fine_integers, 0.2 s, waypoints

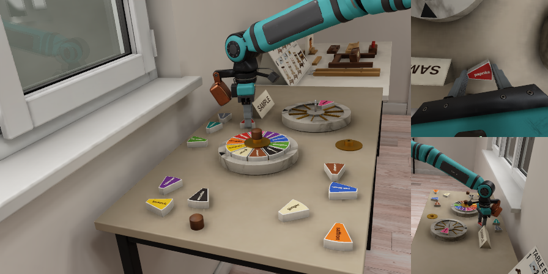R 734 -411 20, -1 1 -100, -8 100 1, 53. Camera 551 712 447, 26 -89 -38, -97 -24 -10
73413,-41149,2018,1324,-31332,-89,5348

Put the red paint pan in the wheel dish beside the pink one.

72695,-41569,6683,-688,-31829,329,4298
